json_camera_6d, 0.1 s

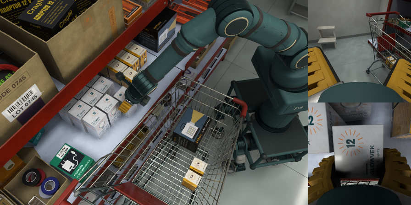R -101 -7 1042, -36 30 88, 48 -75 45, 60. L 824 90 785, -82 53 -21, -55 -63 54, 87. Camera 1776, 0 -52 -85
{"right": {"position": [-0.101, -0.007, 1.042], "rotation": [-0.801, -0.586, -0.124, 0.481, -0.752, 0.451], "gripper": 0.060}, "left": {"position": [0.824, 0.090, 0.785], "rotation": [-0.155, -0.560, -0.814, -0.553, -0.634, 0.541], "gripper": 0.087}}

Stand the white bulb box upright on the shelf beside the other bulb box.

{"right": {"position": [-0.101, -0.007, 1.042], "rotation": [-0.801, -0.586, -0.123, 0.481, -0.751, 0.452], "gripper": 0.080}, "left": {"position": [0.824, 0.090, 0.785], "rotation": [-0.155, -0.560, -0.814, -0.553, -0.634, 0.541], "gripper": 0.087}}
